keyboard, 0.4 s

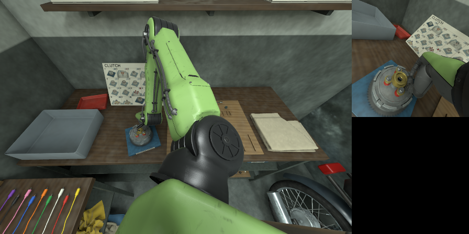R -198 578 383, -14 99 0, -57 -8 82, 0, tips 17 35 106, 19 55 109, 7 45 63, -10 43 56. Base. Head -66 52. Camera 671, 0 79 61, 100 0 0

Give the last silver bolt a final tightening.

> e1 j1
